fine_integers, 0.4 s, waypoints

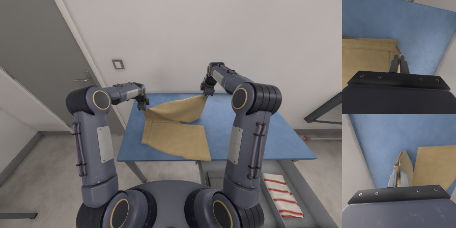R 654 -231 460, 24 0 -97, -97 0 -24, 9. L 642 183 352, 24 0 -97, 97 0 24, 6. Base. Camera 53 -1 959, 66 -1 -75, -1 -100 0
65387,-23077,45979,-20929,20906,-2514,860,64162,18349,35171,20940,20895,2591,612,0,0,0

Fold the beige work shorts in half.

65725,-23204,46082,-20983,20982,-2391,554,64610,18357,35227,21008,20958,2477,608,-403,-9,-1
